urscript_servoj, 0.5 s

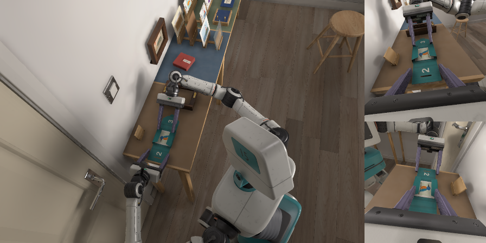R joints 78 24 -49 60 -65 98 -67, 525 -47 38, -27 77 -59, 94 33 0, 64. L joints 77 59 -65 114 -73 52 -22, 481 79 17, 27 -77 -57, -94 -33 0, 90. Torso joints 147. Base. Camera 40 296 1151, 35 -33 -88, -80 -59 -10
servoj([1.3688, 0.4128, -0.8636, 1.0480, -1.1305, 1.7190, -1.1612]) # right
rq_move(128) # right
servoj([1.3365, 1.0381, -1.1426, 1.9895, -1.2677, 0.9093, -0.3865]) # left
rq_move(76) # left
set_torso([0.147])
set_base([0.000, 0.000, 0.0000])

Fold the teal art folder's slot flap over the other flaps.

servoj([1.3684, 0.4122, -0.8658, 1.0476, -1.1334, 1.7200, -1.1618]) # right
servoj([1.5574, 0.8483, -1.2102, 1.8749, -1.3448, 1.2321, -0.1944]) # left
rq_move(81) # left
set_base([0.000, 0.000, -0.0001])
